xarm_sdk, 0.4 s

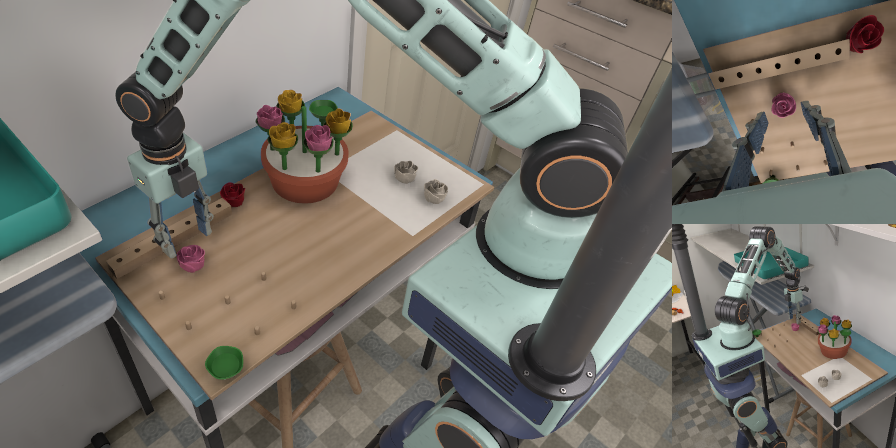R 498 256 873, 0 -2 -100, 6 -100 2, 61. Base. Camera -146 531 1586, 50 -49 -72, -67 -74 3
arm.set_servo_cartesian([497.5, 255.9, 872.8, 179.0, 0.1, 3.3])
arm.set_gripper_position(374)
base.move(0.0, 0.0, 0.0)

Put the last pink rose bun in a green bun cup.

arm.set_servo_cartesian([497.5, 255.9, 864.8, 179.3, -0.1, 4.1])
base.move(0.0, -0.1, 0.0)
